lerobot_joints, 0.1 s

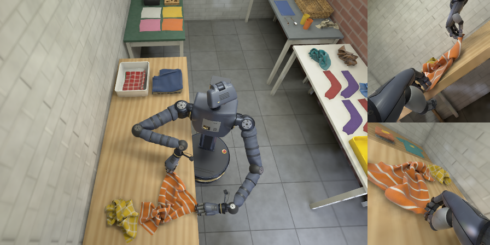R joints 87 49 -95 138 44 -104 114, 445 -191 73, 11 -2 -99, 88 -47 10, 0, tips 18 47 120, 22 61 126, 4 59 126, -13 54 122, -28 55 109. L joints 48 28 -50 67 124 -50 -81, 624 44 -2, 17 -62 -76, -19 74 -65, 35, tips 15 -24 124, 21 -75 125, 4 -73 126, -12 -67 122, -28 -69 109. Torso joints 588. Base. Camera 856 7 1423, -51 -14 -85, -26 97 -1
{"right_j1.pos": 87.0, "right_j2.pos": 49.0, "right_j3.pos": -94.6, "right_j4.pos": 138.0, "right_j5.pos": 44.0, "right_j6.pos": -104.2, "right_j7.pos": 113.6, "right_grip.pos": 0, "right_thumb_x.pos": 17.7, "right_thumb_y.pos": 47.1, "right_thumb_z.pos": 120.5, "right_index_x.pos": 21.8, "right_index_y.pos": 61.2, "right_index_z.pos": 125.6, "right_middle_x.pos": 4.5, "right_middle_y.pos": 59.1, "right_middle_z.pos": 125.7, "right_ring_x.pos": -12.7, "right_ring_y.pos": 53.7, "right_ring_z.pos": 121.8, "right_little_x.pos": -27.9, "right_little_y.pos": 54.9, "right_little_z.pos": 109.3, "left_j1.pos": 47.6, "left_j2.pos": 28.1, "left_j3.pos": -49.6, "left_j4.pos": 67.1, "left_j5.pos": 124.3, "left_j6.pos": -50.1, "left_j7.pos": -80.5, "left_grip.pos": 36, "left_thumb_x.pos": 15.3, "left_thumb_y.pos": -23.9, "left_thumb_z.pos": 124.4, "left_index_x.pos": 20.9, "left_index_y.pos": -74.9, "left_index_z.pos": 125.4, "left_middle_x.pos": 4.0, "left_middle_y.pos": -72.8, "left_middle_z.pos": 126.0, "left_ring_x.pos": -12.5, "left_ring_y.pos": -66.8, "left_ring_z.pos": 121.9, "left_little_x.pos": -27.6, "left_little_y.pos": -68.9, "left_little_z.pos": 109.5, "t1.pos": 587.8, "forward.pos": 0.0, "left.pos": 0.0, "turn_left.pos": 0.0}

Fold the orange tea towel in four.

{"right_j1.pos": 87.1, "right_j2.pos": 49.0, "right_j3.pos": -94.6, "right_j4.pos": 137.9, "right_j5.pos": 44.0, "right_j6.pos": -104.2, "right_j7.pos": 113.6, "right_grip.pos": 0, "right_thumb_x.pos": 18.2, "right_thumb_y.pos": 65.1, "right_thumb_z.pos": 111.3, "right_index_x.pos": 20.3, "right_index_y.pos": 43.3, "right_index_z.pos": 118.5, "right_middle_x.pos": 4.5, "right_middle_y.pos": 50.1, "right_middle_z.pos": 121.5, "right_ring_x.pos": -12.6, "right_ring_y.pos": 54.3, "right_ring_z.pos": 121.8, "right_little_x.pos": -27.8, "right_little_y.pos": 55.3, "right_little_z.pos": 109.3, "left_j1.pos": 47.8, "left_j2.pos": 28.0, "left_j3.pos": -49.8, "left_j4.pos": 67.1, "left_j5.pos": 124.0, "left_j6.pos": -50.0, "left_j7.pos": -80.1, "left_grip.pos": 32, "left_thumb_x.pos": 15.3, "left_thumb_y.pos": -28.2, "left_thumb_z.pos": 124.5, "left_index_x.pos": 20.9, "left_index_y.pos": -75.0, "left_index_z.pos": 125.6, "left_middle_x.pos": 3.9, "left_middle_y.pos": -71.3, "left_middle_z.pos": 125.0, "left_ring_x.pos": -12.5, "left_ring_y.pos": -62.7, "left_ring_z.pos": 121.9, "left_little_x.pos": -27.6, "left_little_y.pos": -64.8, "left_little_z.pos": 109.4, "t1.pos": 587.7, "forward.pos": 0.1, "left.pos": 0.0, "turn_left.pos": 0.0}
